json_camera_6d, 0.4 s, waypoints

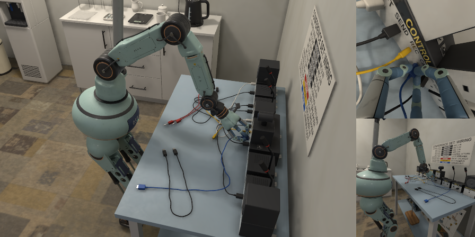R 315 81 1464, 70 66 28, 14 26 -96, 10, tips 0 -16 146, 4 3 140, -14 11 146. Base. Camera 1027, 0 -78 -62
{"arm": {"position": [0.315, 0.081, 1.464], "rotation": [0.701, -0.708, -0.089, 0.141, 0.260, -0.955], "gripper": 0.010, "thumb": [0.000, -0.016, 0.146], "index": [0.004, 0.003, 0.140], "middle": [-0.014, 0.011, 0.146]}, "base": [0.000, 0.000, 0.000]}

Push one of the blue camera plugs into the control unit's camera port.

{"arm": {"position": [0.329, 0.085, 1.463], "rotation": [0.699, -0.710, -0.089, 0.140, 0.258, -0.956], "gripper": 0.000, "thumb": [-0.001, 0.003, 0.136], "index": [-0.006, -0.003, 0.134], "middle": [0.009, -0.006, 0.130]}, "base": [0.000, 0.000, 0.000]}
